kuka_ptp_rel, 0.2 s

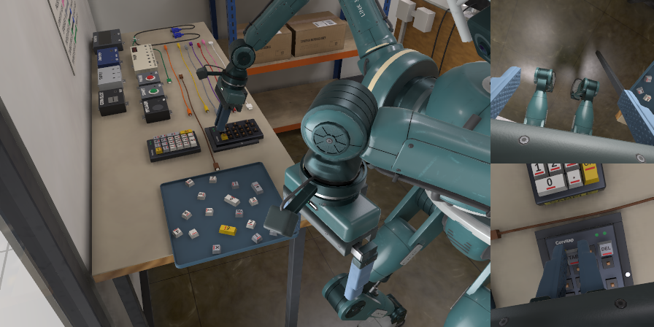R joints 7 137 -49 114 137 -26 172, 317 -557 856, 34 -8 -94, -26 -97 -1, 14. L joints 125 13 -102 71 -57 98 -123, 479 41 1047, 0 0 -100, 0 -100 0, 110. Torso joints 254. Base. Camera 714 264 1465, -38 -67 -64, -85 53 -4

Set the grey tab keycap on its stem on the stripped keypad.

R: PTP_REL {A1 -0.60, A2 -0.57, A3 -0.35, A4 0.11, A5 -0.50, A6 1.08, A7 0.17}
R: GRIP(8.9)
L: PTP_REL {A1 0.01, A2 0.04, A3 0.00, A4 0.05, A5 0.00, A6 -0.01, A7 0.01}
